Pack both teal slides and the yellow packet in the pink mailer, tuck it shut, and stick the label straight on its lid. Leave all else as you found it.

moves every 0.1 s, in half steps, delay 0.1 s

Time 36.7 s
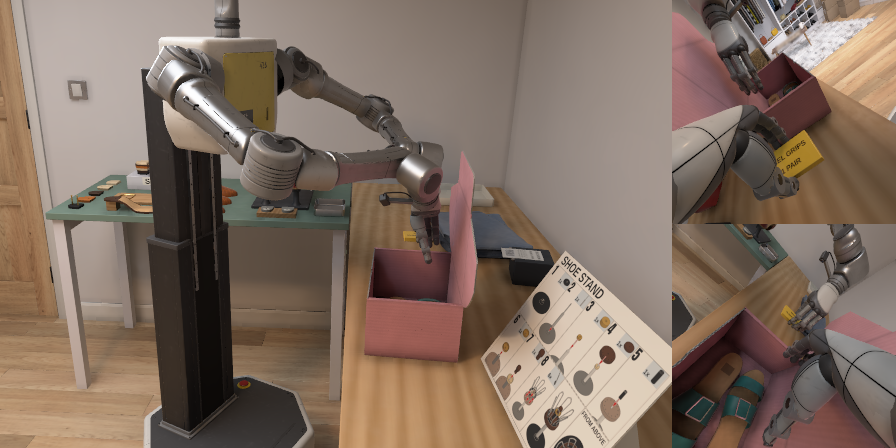C519 R556626569520598494519502598104t509489633i525612635m507613636r489613631e467563507 L562639631500600500507500600051t513483634i525416635m507415635r489416632e535572736

R476446417523526487500 L478454395500502500500t500492499
R471448417522528485500 L483462391500502500500t500492499
R470448415522528485500 L485470390t500492500
R472450412522528485500 L485478390500502500500t500492500
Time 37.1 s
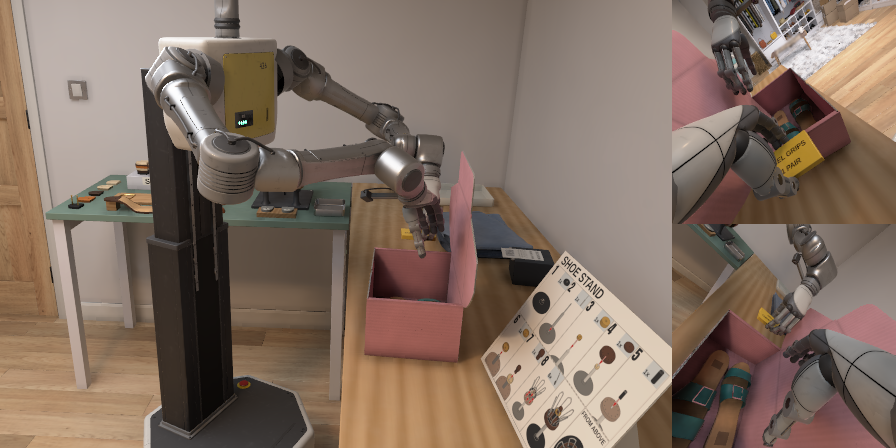C519 R552614552530595505538483591104t509489633i525612635m507613636r489613631e448562495 L559631608499600500508500600051t513483634i525416635m507415635r489416632e542577718

R474452412522528485500 L483486391t500492499
R478454408520528486500 L480490390497502499500t500492499
R484454406520530486500e432490478 L477496391t500492499
R492456405522528485500e443492485 L471502393t500492499
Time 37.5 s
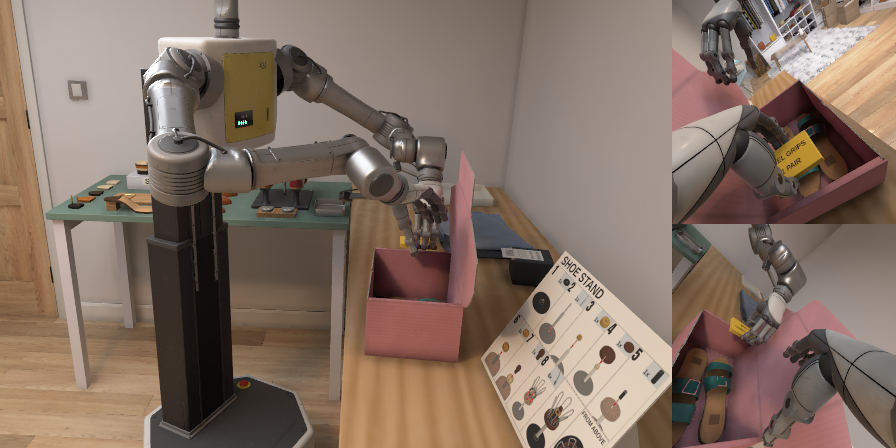C519 R548604533542590513553465577104t509489633i525612635m507613636r489613631e430560488 L555629584499600500510500600051t513483634i525416635m507415635r489416632e546582695

R500458404522528485500 L467506399t500492499
R511462404520528486500 L469506418499502498500t500492499
R522468404520528486500 L473506440t500492499
R537476410520528486500 L484504470t500492499
